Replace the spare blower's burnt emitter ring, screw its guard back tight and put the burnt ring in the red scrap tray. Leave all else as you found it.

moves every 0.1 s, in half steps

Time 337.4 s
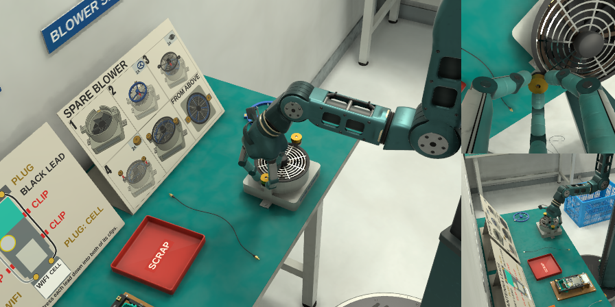C543 R502741485500600500598500480021t500481652i516509652m483510653e580681457

R500500500500492500500t500508496i489494494
R500500500500480500500m512493494
R500498500500464500500
R500498502500448500500
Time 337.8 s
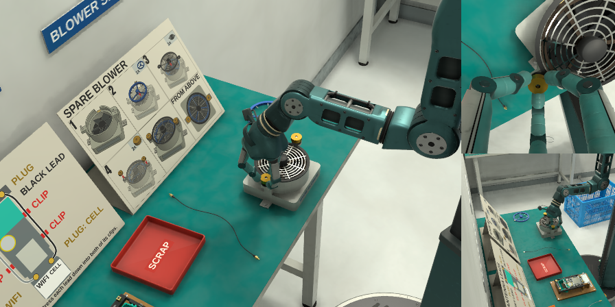C543 R502741485500600500600500494020t500482652i516509652m484509652e580681457

R500498502500438500500
R500498502500434500500i489494494m513492494
R500498500500434500500t500510496i487493493m514491493
R500498500500434500500t500511495i485492492m516491491
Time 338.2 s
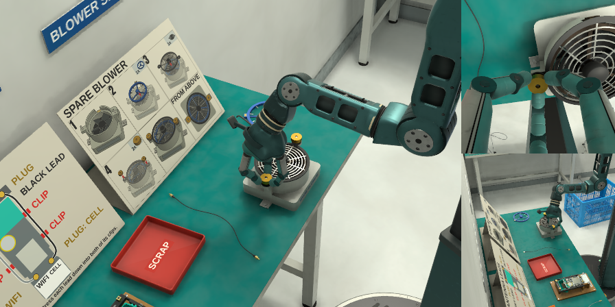C543 R502741485500600500592500540020t500482652i516509652m484509652e575681459

R500498500500434500500t500510496i487493493m514492493
R500498500500434500500t500508497i489494495m511493494
R498498500500434500500
R500498500500434500500i489494494
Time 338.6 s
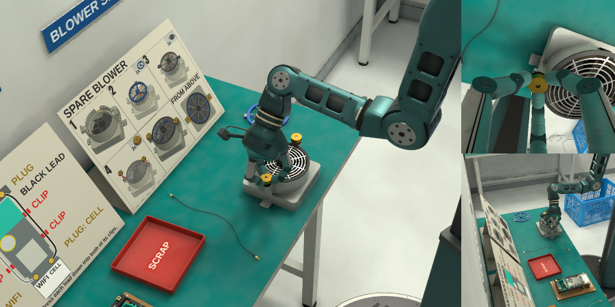C543 R502741485499600500562500578020t500482652i516509652m484509652e569681463

R500498500498436500500t500508496i488493493m512492493
R500498500498436498500t500510496i487492493m514491493
R500496500500442498500t500508496i489494494m511493494
R500496500500454500500m511493494
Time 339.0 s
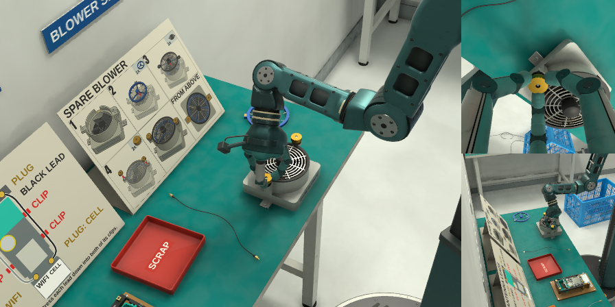C543 R502741485500600500521500598020t500482652i516509652m484509652e562680468

R500498502500472500500
R500498502500488500500i488493494m512492494
Ri489494494m511493494
Rm511493494
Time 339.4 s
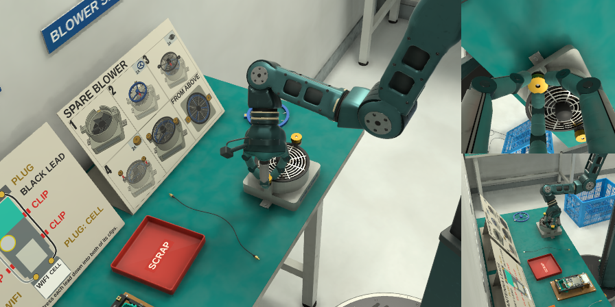C543 R502741485500600499508501600020t500481652i516509652m484509652e559679469

Rm511493494
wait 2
Rt500504498i495497497m506496497
Rt500501500i499500500m501500500
Rt500499500i501500500m499500500
Rt500499500i501501500m499501500
R500498500t500498499i502501499m498501499
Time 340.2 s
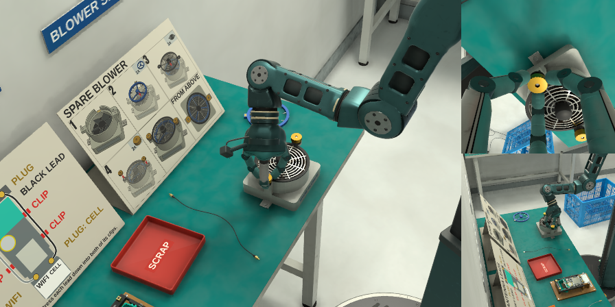C543 R501740485499600499508501600025t500479652i517510652m482510653e559679469

Rt500498500i502501500m498501500
Rt500494500i505503500m495503500
Rt500496500
Rt500497500
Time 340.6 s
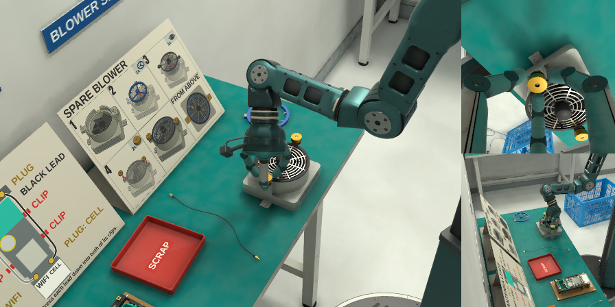C543 R501740485499600499508501600034t500474652i521512652m478513653e559679469

hold
R500500500500510500500i501501500
R500502500500528500500
R500502500500550500500
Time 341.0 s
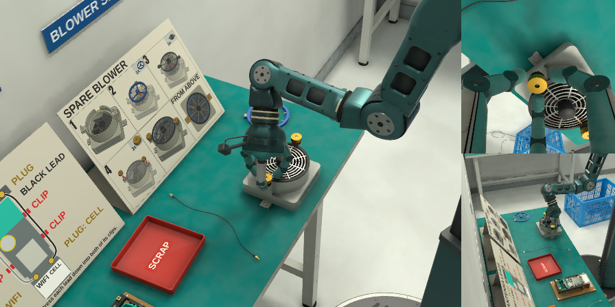C543 R501741485500600500522501598036t500474652i523513652m477513653e561679468

R500500500500574500500
R500500500500588500500
R502500498500592500500
R502500500502590500500
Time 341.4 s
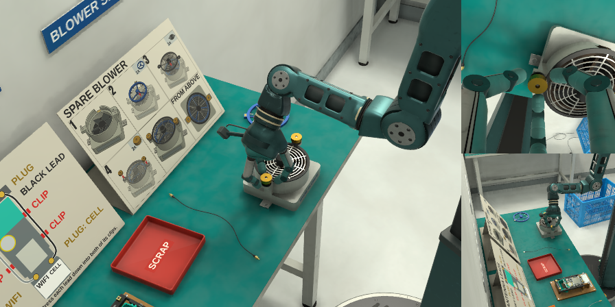C543 R501740485500600500576500565036t500474652i523513652m477513653e569681463

R500500500502590502500
R500500500500592502500
R500500498500592500500
R500500498500582500500
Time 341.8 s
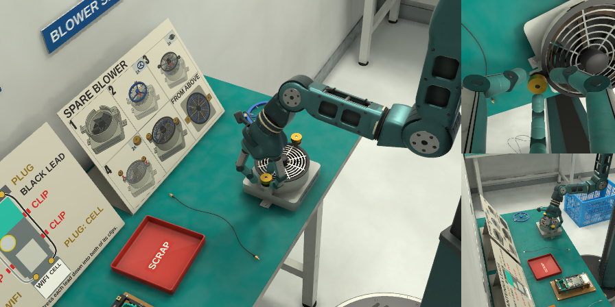C543 R501741485500600500600500504037t500474652i523513652m477513653e578681458

R498500498502564502500
R500500498502540502500
hold
R500500500500504500500
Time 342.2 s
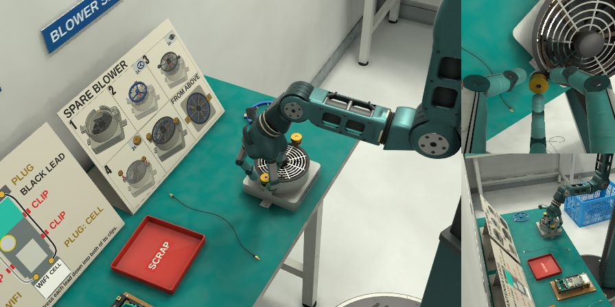C543 R501741485499600501598501480037t500474652i523513652m477513653e580681457

hold
hold
Rt500504500i496498500m505497500
hold
Rt500504500m505497500
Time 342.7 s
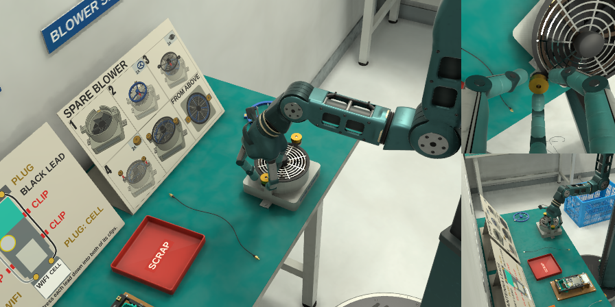C543 R501741485499600501598501480030t500477652i521512652m480512653e580681457

Rt500504500i496498500m505497499
Rt500504500i496498500m505497499
Rt500504500i496498500m500500499
Rt500504500i500500501
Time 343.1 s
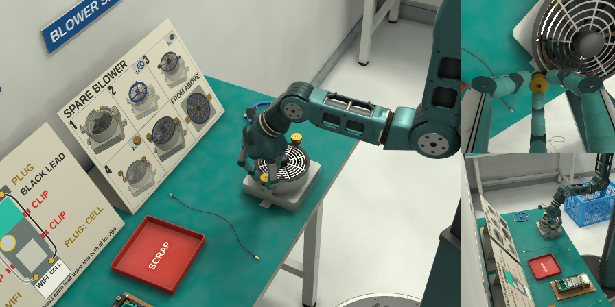C543 R501741485499600501598501480023t500481652i517510653m482510653e580681457

Rt500501499i497498498m504498498
Rt500505498i492495496m510494496
Rt500508496i488493493m514492494
R500500500500492500500
R500500500500480500500i489494495
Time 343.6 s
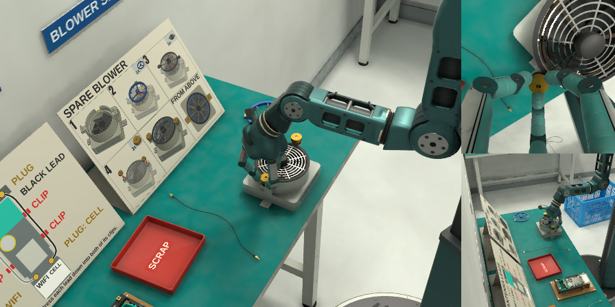C543 R501741485499600501599501484020t500482652i516509652m484509652e580681457

R500500500500464500500i489494495
R500500500500448500500
R500500500500438500500
R500498500500434500500
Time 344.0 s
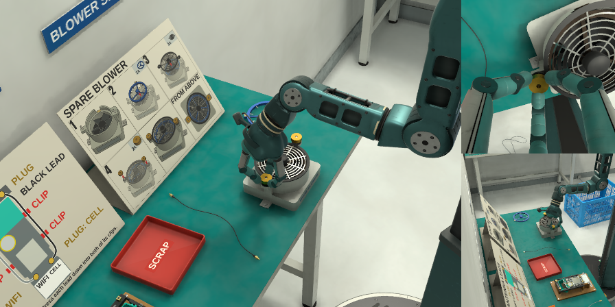C543 R501741485499600501597501522020t500482652i516509652m484509652e578681458

R500498502500434500500
R500498502500434500500
R500498502500434500500t500508496i488494494
R500498502500434498500t500509496i486493493m514492493
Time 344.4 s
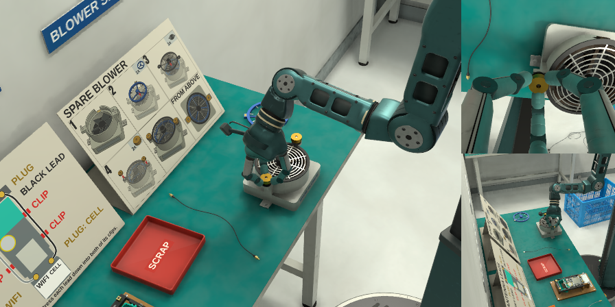C543 R501741485499600500575501566020t500482652i516509652m484509652e572681461

R500498502500434498500t500508496i488494494m512493494
R500498502500434500500t500509496i486493493m514492493
R500498502500436500500t500511495i485492492m515491492
R500498504500436500500i484492491m516491491
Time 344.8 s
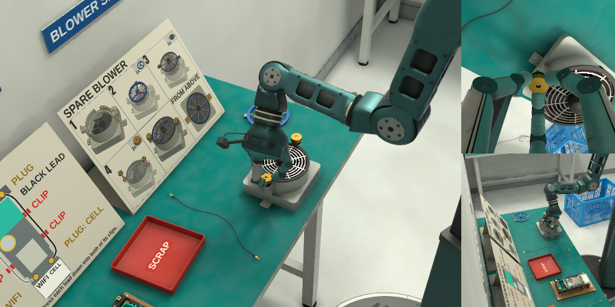C543 R502741485499600500536501593020t500482652i516509652m484509652e565680466

R500498504500442498500
R498498502500454498500i485492492
R498498502500470500500
hold
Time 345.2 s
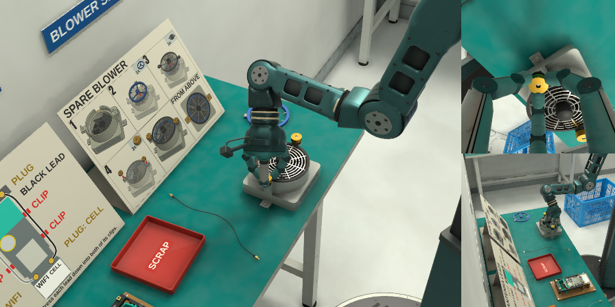C543 R502741485499600499507501600020t500482652i516509652m484509652e560679469

hold
hold
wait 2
Rt500506497i492496496m508495496
Rt500501500i499500500m501500500
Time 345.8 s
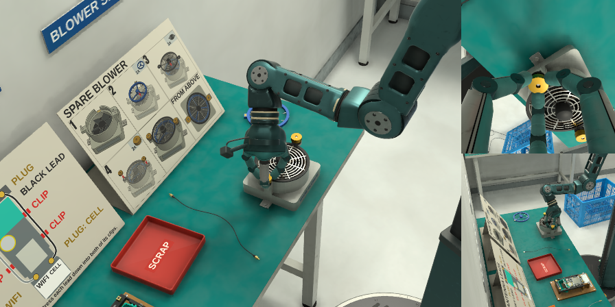C543 R502741485499600499507501600021t500482652i516509652m484510652e559679469

Rt500499500i501500500m499500500
Rt500499500i501501500m499501500
Rt500498499i502501499m499501499
Rt500498499i503501499m498501499
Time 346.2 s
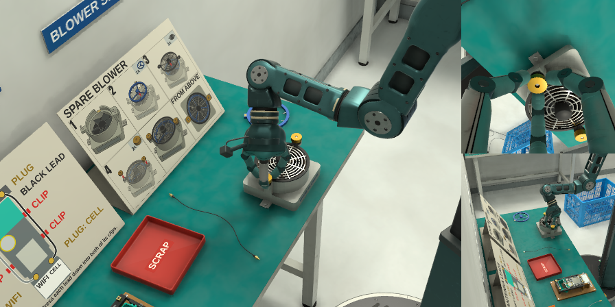C543 R501740485499600499508501600025t500479652i518510652m481511652e559679469

Rt500494500i505503500m496503500
hold
Ri503502501
hold
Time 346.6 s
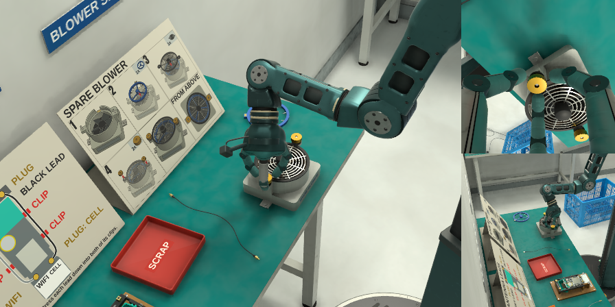C543 R501740485499600499508501600035t500474652i522513652m478513652e559679469

R502500500500510498500
R502502500500528498500
R500502500500550500500
R502502500500574500500
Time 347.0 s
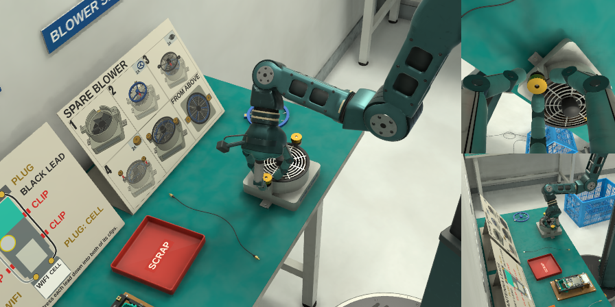C543 R501741485500600500534500594036t500473652i522513652m478513652e562680467

R502500500500588502500
R502500498502592502500
R500500498502592500500
R498500498500590500500
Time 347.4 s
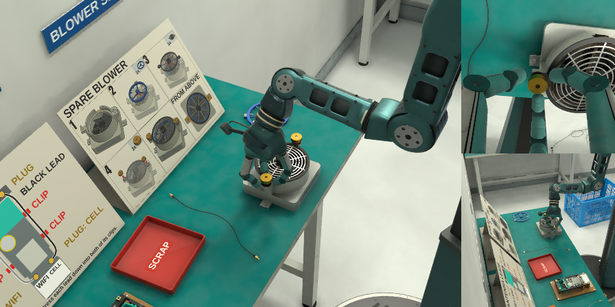C543 R501741485500600500586500552036t500473652i522513652m478513652e572681461

R500500500500590502500
R500500500502592502500
R498500498502582500500
R498500498500564502500
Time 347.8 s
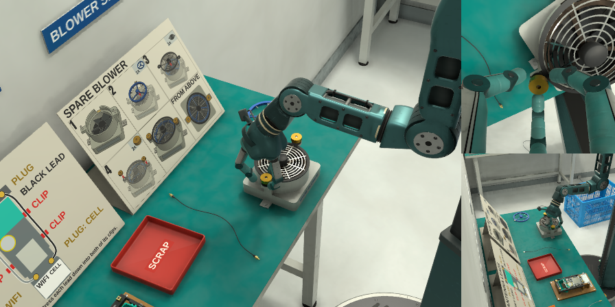C543 R501741485500600501600500492036t500473652i522513652m478513652e579681457

R500500498500540502500
R500500500500518500500
R500500500
hold
hold
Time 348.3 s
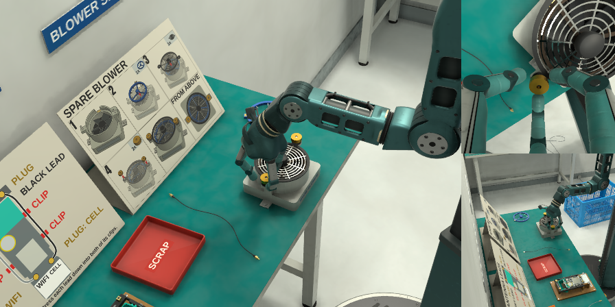C543 R501741485500600500598500480036t500473652i522513652m478513652e580681457

hold
Rt500502500i498499500m502499500
Rt500505500i496498500m504498500
hold
Rt500505500i496498500m504498500
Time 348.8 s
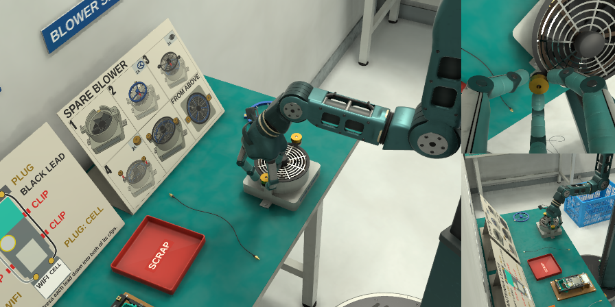C543 R501741485500600500598500480028t500478652i519511652m481511652e580681457

Rt500505500i496498500m504498500
Rt500505500i496498500m504498500
Rt500505500i499500500m500500499
Rt500502499i496498498m504497498
Rt500507496i489494494m511494494
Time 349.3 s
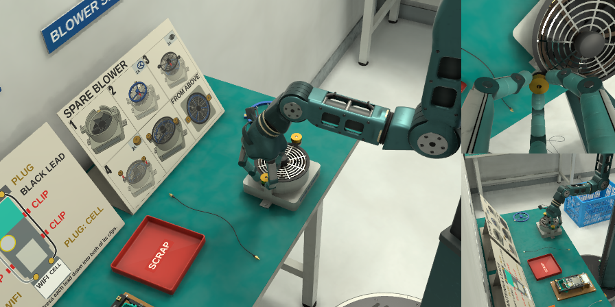C543 R501741485500600500598500480023t500482653i517510653m482510652e580681457

Rt500511494i484491491m517490491
R500500500500498500500t500512494i483491491m517490491
R500498500500486500500
R500498500500472500500
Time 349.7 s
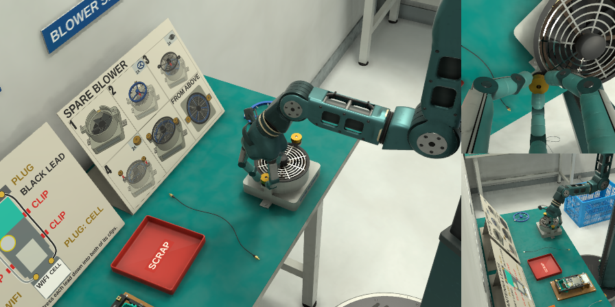C543 R501741485500600500599500487020t500483652i516509652m484510652e580681457

R500498500500456500500
R502498500500442500500
R502498500500436500500
R500498500500434500500
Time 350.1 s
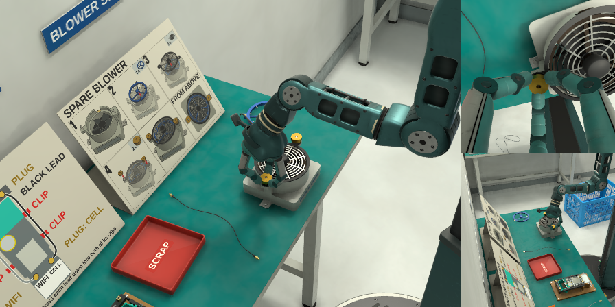C543 R501741485500600501596500528020t500483652i516509652m484509652e577681458

R500498500500434500500
R502498502500434500500
R500498502498434500500
R500498500500434500500
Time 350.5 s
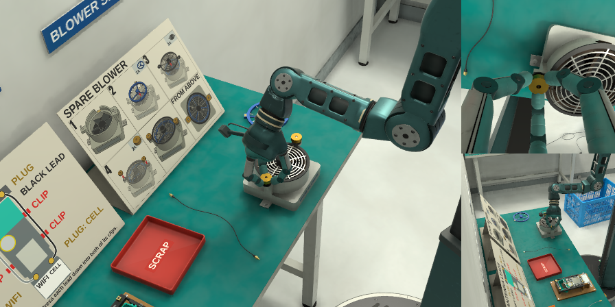C543 R501741485499600500571501570020t500483652i516509652m484509652e571681462

R500498502500434500500
R500496502500434500500
R500498502500436498500
R498498502500438498500
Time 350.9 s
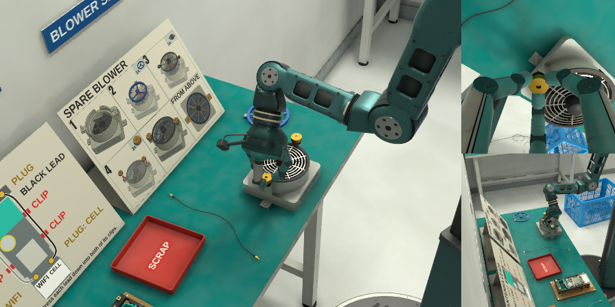C543 R501741485499600500531500595020t500483652i516509652m484509652e564680466

R498498502500448500500
R500498502500462500500
R500498502500480500500
hold
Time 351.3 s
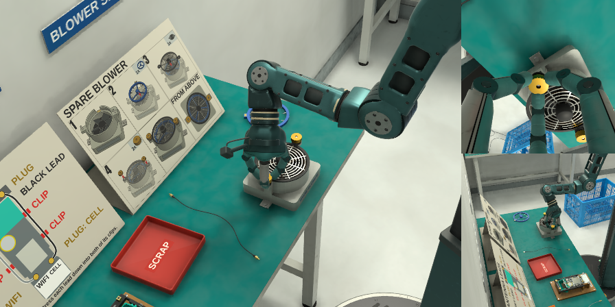C543 R502741485499600499507501600020t500483652i516509652m484509652e560679469

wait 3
Rt500506497i492496496m508495496
Rt500501500i499500500m501500500
Rt500499500i501500500m499500500
Rt500499500i501501500m499501500
Rt500498499i502501499m499501499
Rt500498499i502501499m498501499
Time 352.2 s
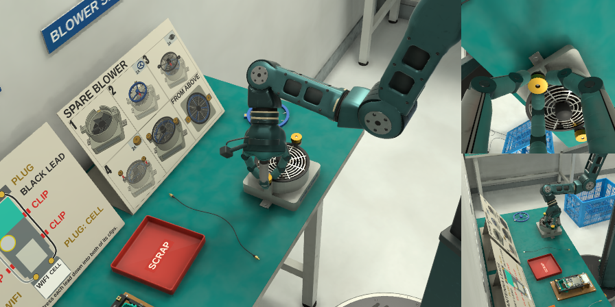C543 R501740485499600499508501600024t500480653i517510652m482511652e559679469

Rt500494500i505503500m495503500
R500500500m496502501
hold
hold
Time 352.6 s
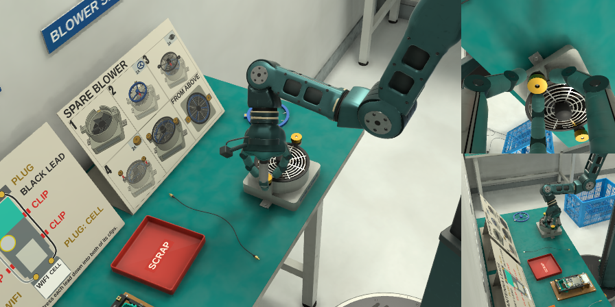C543 R501740485499600499508501600035t500474652i522513652m478513652e559679469

R500500500500510500500
R500500500500528500500
R502500500500550500500
R502500500500574500500
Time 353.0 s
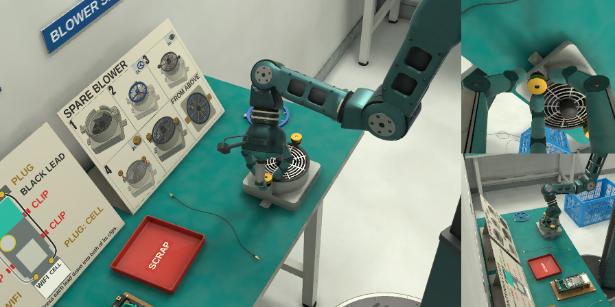C543 R501741485500600500527501596036t500474652i522513652m477513653e562680467

R500498500500588500500
R502500500500590500500
R502500498502590500500
R500500498502592500500
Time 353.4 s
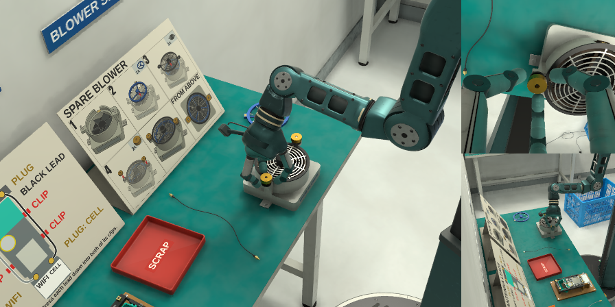C543 R502740485500600500580500559036t500474652i522513652m477513653e572681461

R500500500500592502500
R500502498500592502500
R500500498500582502500
R500498500502564502500
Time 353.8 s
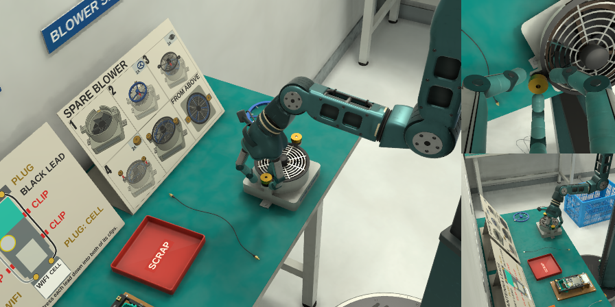C543 R501740485500600500600500498036t500474652i522513652m477513653e579681457

R500500500500540500500
R498500500500518500500
hold
hold
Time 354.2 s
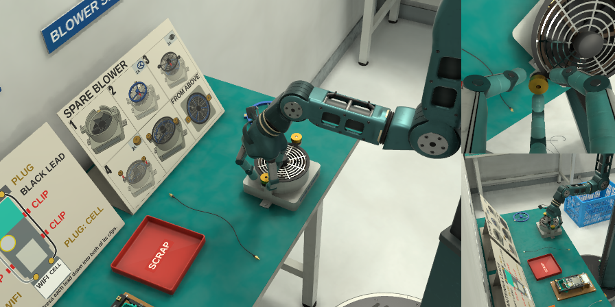C543 R501740485499600500598501479036t500474652i522513652m477513653e580681457

hold
Rt500505500i497498500m505497500
hold
Rt500505500i497498501m505497500
Rt500505500i497498501m505497500
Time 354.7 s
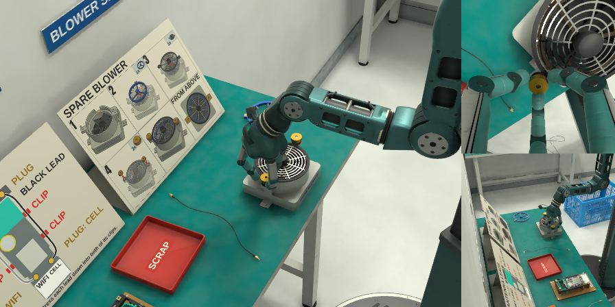C543 R501740485499600500598501479028t500478652i520511652m481511653e580681457

Rt500505500i496498500m501500499
R500500500t500505500i495497499m500500499
Rt500500499i495497499
Rt500504498i496497498m507496498
Rt500508496i490495495m513492495
